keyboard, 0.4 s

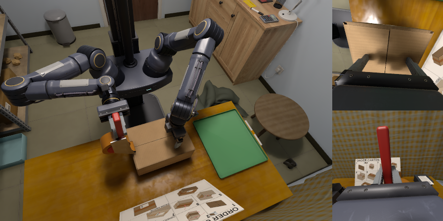R -123 585 261, 37 -1 -93, -93 -4 -37, 22. L 80 781 345, -8 100 -3, 37 0 -93, 109. Base. Camera 918, 6 85 52, 100 -7 0

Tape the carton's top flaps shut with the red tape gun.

R> d5 w2 j1 x22
